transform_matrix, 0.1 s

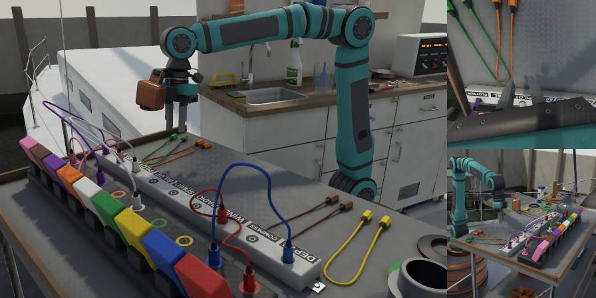R 581 -432 113, 13 0 -99, -3 100 0, 28. Camera 1389 131 436, -83 -42 -37, -46 89 0
matrix: -0.991 -0.028 0.132 0.581 -0.028 1.000 0.003 -0.432 -0.132 -0.001 -0.991 0.113; gripper: 0.028

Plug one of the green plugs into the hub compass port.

matrix: -0.991 -0.090 -0.095 0.533 -0.089 0.996 -0.013 -0.460 0.096 -0.005 -0.995 0.101
